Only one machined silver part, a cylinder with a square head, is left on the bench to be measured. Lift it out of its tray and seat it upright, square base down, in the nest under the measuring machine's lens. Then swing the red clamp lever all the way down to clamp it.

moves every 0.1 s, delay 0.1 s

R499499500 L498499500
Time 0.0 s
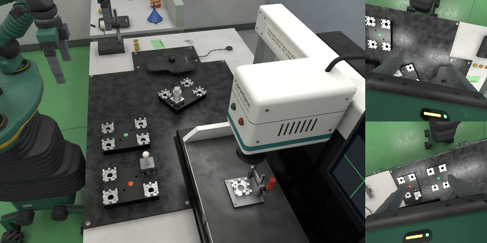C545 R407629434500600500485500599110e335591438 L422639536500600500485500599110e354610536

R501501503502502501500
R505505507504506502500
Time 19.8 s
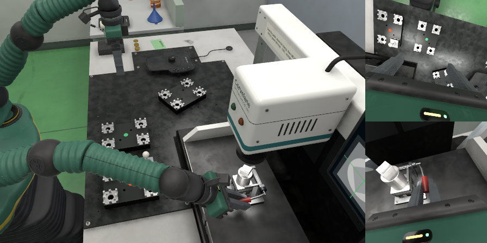C545 R545684352575564516521500402015e417638357 L445639459500600500479500598110e377610455

hold
R501496502500499500518
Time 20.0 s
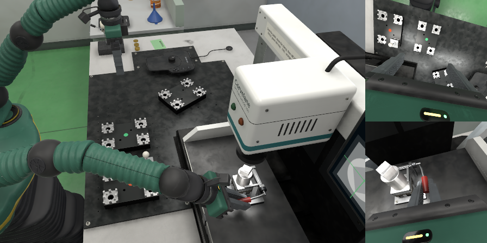C545 R545684352575565516521500402015e417638357 L444639459500600500479500598110e377609455

hold
hold
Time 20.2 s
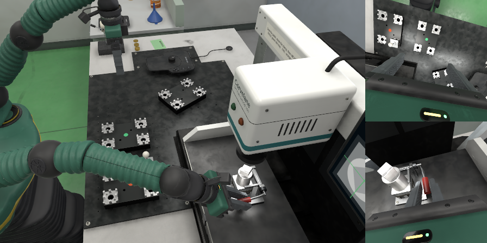C545 R546684352574565517522500402033e418639356 L445639460500600500479500598110e377609455

hold
R496496500500500499503
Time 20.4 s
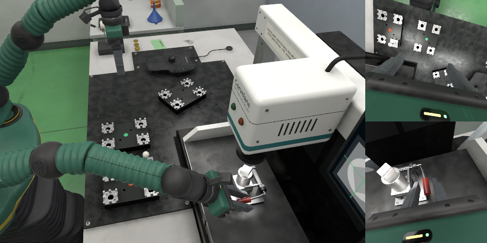C545 R546684352574565517522500402033e418639356 L445640460500600500479500598110e377609455

R489490498
R482484497500500499509
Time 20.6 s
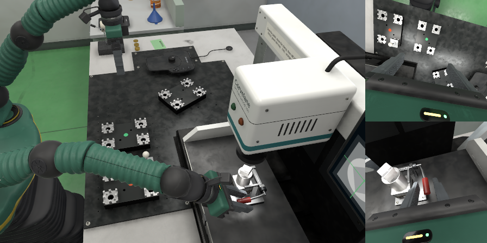C545 R545682352575564517522500402036e416636357 L445639459500600500479500598110e376609455

R474478496500500499500
R468475495501500498519
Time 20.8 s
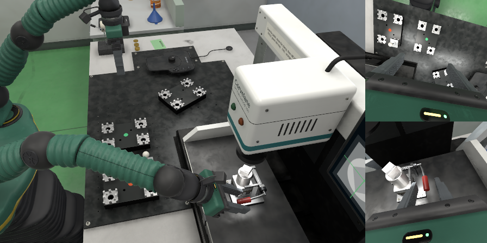C545 R540678351576563517522500402045e412627358 L445640460499600500479500598110e376609455

R464474493501500495500e470458503
R463475493501500493521
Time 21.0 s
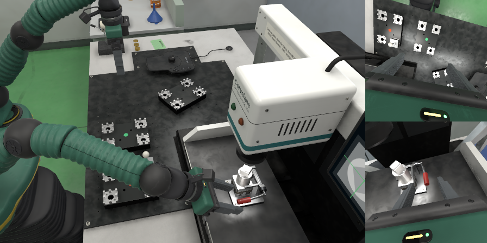C545 R532673349578560517522500402064e405617359 L445639460499600500479500598110e377610455

R466478493502500493500
R470482494502500494510
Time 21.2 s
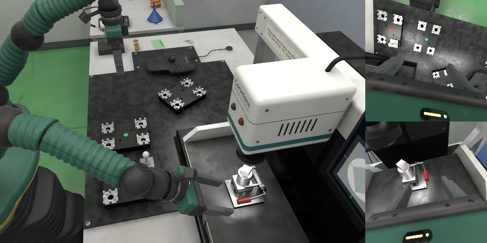C545 R525668348582555518522500402080e397609357 L445639460500600500479500598110e377610455

R477487495501500495500
R484490496501499496500
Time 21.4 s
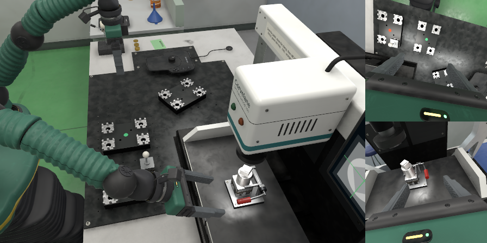C545 R520666347584551518522500402088e392605355 L445639460500600500479500598110e377610455

R491494498
R497497500500500500500
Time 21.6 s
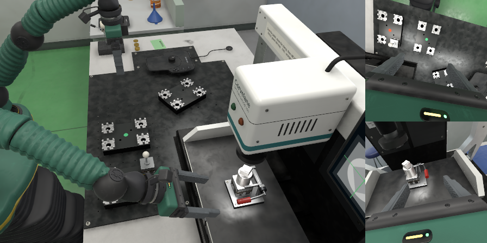C545 R518664346585550519522500403088e390603354 L445639460500600500479500598110e377610455

hold
R499499501
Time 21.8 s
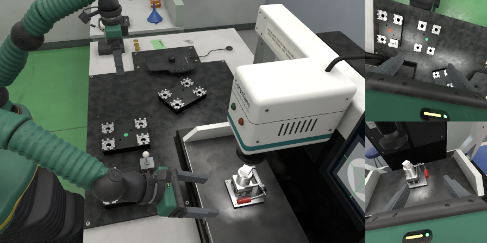C545 R518664346584550519522500402088e390603355 L445640460500600500479500598110e377610455

hold
hold
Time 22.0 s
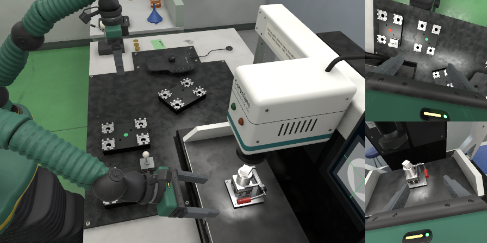C545 R518665346584550519522500402088e390603355 L445640460500600500479500598110e377610455

hold
hold
